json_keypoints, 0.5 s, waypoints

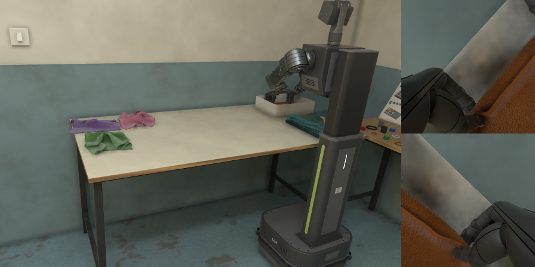R 628 -288 42, 14 0 -99, 99 0 14, 6, tips 16 24 105, 18 42 105, 7 42 107, -11 39 102, -23 40 92. L 627 -118 41, 14 1 -99, -98 13 -13, 6, tips 16 -22 105, 17 -40 105, 7 -40 106, -11 -38 103, -24 -39 92. Base. Camera -1195 1366 658, 83 -43 -36, -44 -90 6
{"right": {"points": [611.4, -288.6, 160.5, 615.7, -288.3, 39.9, 641.1, -288.2, 43.5], "thumb": [15.6, 23.9, 104.9], "index": [17.9, 42.3, 105.5], "middle": [7.2, 42.1, 107.4], "ring": [-10.9, 39.1, 102.4], "little": [-23.2, 39.9, 91.8]}, "left": {"points": [611.0, -119.1, 160.1, 614.9, -116.7, 39.5, 640.1, -120.2, 42.9], "thumb": [15.8, -21.7, 104.6], "index": [17.1, -39.9, 104.7], "middle": [6.7, -40.0, 106.4], "ring": [-10.7, -38.5, 102.7], "little": [-23.5, -39.5, 91.8]}, "base": [0.0, 0.0, 0.000]}

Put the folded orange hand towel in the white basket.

{"right": {"points": [614.8, -288.6, 159.5, 599.1, -288.5, 36.6, 660.1, -288.4, 44.2], "thumb": [12.3, 9.9, 104.2], "index": [17.7, 67.2, 105.1], "middle": [3.4, 65.7, 105.7], "ring": [-10.7, 65.5, 102.8], "little": [-23.2, 69.6, 92.0]}, "left": {"points": [613.7, -118.2, 158.7, 597.6, -114.0, 35.9, 658.8, -122.3, 43.3], "thumb": [12.4, -10.0, 104.1], "index": [17.4, -68.5, 104.8], "middle": [3.6, -65.2, 105.0], "ring": [-11.3, -65.0, 102.7], "little": [-24.2, -67.6, 92.3]}}
